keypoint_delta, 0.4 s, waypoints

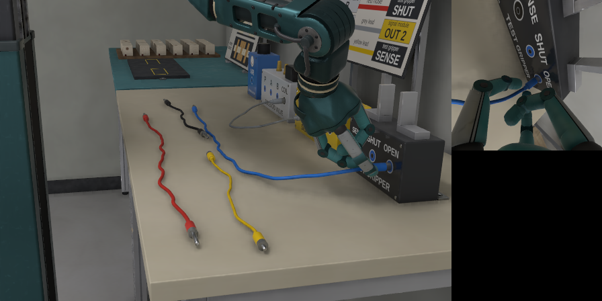R 227 266 820, 61 78 12, 67 -43 -61, 23, tips 0 -18 146, -19 -11 99, -17 10 153. Base. Camera 1145, 0 29 96, 100 -1 0

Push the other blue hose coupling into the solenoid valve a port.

R494486499503499498497503503t500501500i500500500m500500500 B500500500
